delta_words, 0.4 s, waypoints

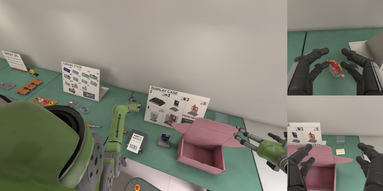R 473 481 203, 22 57 79, 96 0 -27, 105, tips 18 -61 147, 18 60 147, -18 60 147, -18 -60 147. L -55 762 595, 40 60 69, 88 -4 -47, 27, tips 19 22 146, 18 -22 146, -18 -22 146, -18 22 146. Base. Head 27 48. Camera 847, 0 74 67, 100 0 0

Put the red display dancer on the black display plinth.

R right 0 open 1t500500500i500500500m500500500r500500500 L right 0 close 10t500494500i500505500m500506500r500494500 B500500500
